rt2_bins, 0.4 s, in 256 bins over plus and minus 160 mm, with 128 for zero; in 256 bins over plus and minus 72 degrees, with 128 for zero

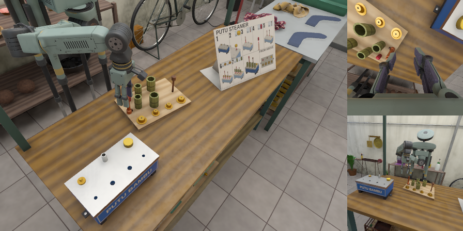R 683 -143 183, 0 0 -100, 38 -92 0, 45. Base. Camera 1187 -515 781, -39 53 -75, 76 65 7

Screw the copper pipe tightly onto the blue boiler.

0 113 142 127 128 129 157 159 128 128 128
